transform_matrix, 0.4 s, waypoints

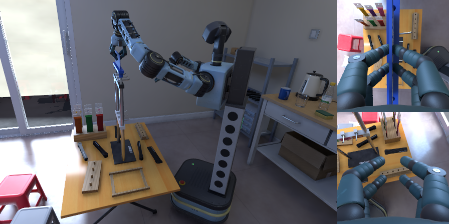R 496 -67 924, 60 39 -70, 54 -84 0, 23, tips 18 -20 131, 19 20 131, -19 19 131, -19 -19 131. L 556 270 1110, 32 -27 -91, -70 -71 -4, 0, tips 19 4 130, 19 -9 131, -19 -9 130, -19 5 130. Base. Camera -190 1219 1303, 36 -84 -40, -90 -42 6
right matrix: 0.586 0.543 0.601 0.496 0.383 -0.840 0.386 -0.067 0.714 0.004 -0.700 0.924; gripper: 0.023; thumb: 0.018 -0.020 0.131; index: 0.019 0.020 0.131; middle: -0.019 0.019 0.131; ring: -0.019 -0.019 0.131
left matrix: 0.633 -0.703 0.324 0.556 -0.652 -0.710 -0.267 0.270 0.418 -0.042 -0.908 1.110; gripper: 0.000; thumb: 0.019 0.004 0.130; index: 0.019 -0.009 0.131; middle: -0.019 -0.009 0.130; ring: -0.019 0.005 0.130
base: 0.000 0.000 0.000

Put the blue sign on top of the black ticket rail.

right matrix: 0.586 0.543 0.601 0.496 0.382 -0.840 0.386 -0.067 0.714 0.004 -0.700 0.924; gripper: 0.024; middle: -0.019 0.020 0.131; ring: -0.019 -0.019 0.130
left matrix: 0.633 -0.703 0.325 0.556 -0.652 -0.710 -0.266 0.269 0.418 -0.043 -0.907 1.099; thumb: 0.019 -0.018 0.116; index: 0.019 0.025 0.106; middle: -0.019 0.025 0.106; ring: -0.019 -0.024 0.109
